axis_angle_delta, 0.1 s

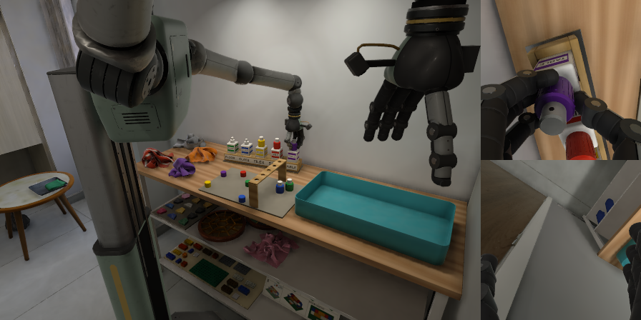R 516 -383 511, 0 0 -100, 0 100 0, 126, tips 0 -75 145, 23 74 147, 0 74 147, -23 74 147. L 533 600 131, -1 0 -100, -74 -67 1, 29, tips 0 19 143, 23 -11 143, 0 -27 147, -23 -13 144. Base. Camera 289 -753 670, -2 91 -41, 100 0 -5

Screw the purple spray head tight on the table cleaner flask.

right position: 0.0 0.0 0.0; rotation: 0.63 -0.77 -0.09 0.1
left position: -0.1 0.1 0.0; rotation: -0.02 0.00 -1.00 27.4; gripper: 1.4; thumb: 0.0 -2.0 -0.9; index: 0.0 0.3 -0.1; middle: 0.0 2.6 -0.8; ring: 0.0 0.5 -0.2
base: 0.0 0.0 0.0
